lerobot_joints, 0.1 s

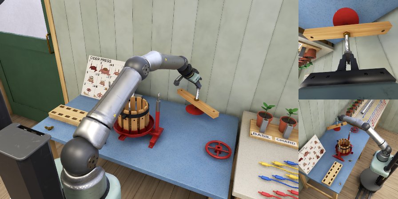R joints 5 57 -12 53 -15 33 -143, 843 -207 244, 55 -39 -74, 57 82 0, 12. Torso joints 504. Base. Camera -347 -399 832, 79 34 -51, 40 -92 2
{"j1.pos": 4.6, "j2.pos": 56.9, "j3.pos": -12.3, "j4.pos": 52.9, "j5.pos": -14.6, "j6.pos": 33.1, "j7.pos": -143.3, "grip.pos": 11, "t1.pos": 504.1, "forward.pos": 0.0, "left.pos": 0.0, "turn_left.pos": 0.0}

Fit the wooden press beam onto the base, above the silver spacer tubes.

{"j1.pos": 3.0, "j2.pos": 48.7, "j3.pos": -11.4, "j4.pos": 62.3, "j5.pos": -15.6, "j6.pos": 30.5, "j7.pos": -144.5, "grip.pos": 0, "t1.pos": 504.4, "forward.pos": 0.0, "left.pos": 0.0, "turn_left.pos": 0.0}
